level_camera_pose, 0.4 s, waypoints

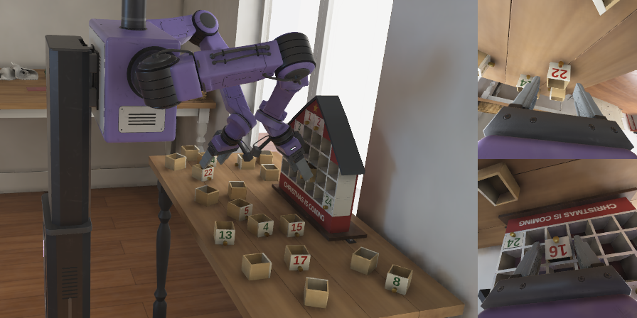R 237 577 1600, 54 82 20, -35 0 94, 63. L -30 652 1825, -39 82 42, -72 1 -69, 66. Base. Camera 1505, 3 33 94, 100 -9 0
R559644650554582520465500594063 L493663706461582542428501431066 B500500500

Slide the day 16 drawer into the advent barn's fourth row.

R558644656554582520465500594063 L492663706461582542428501431066
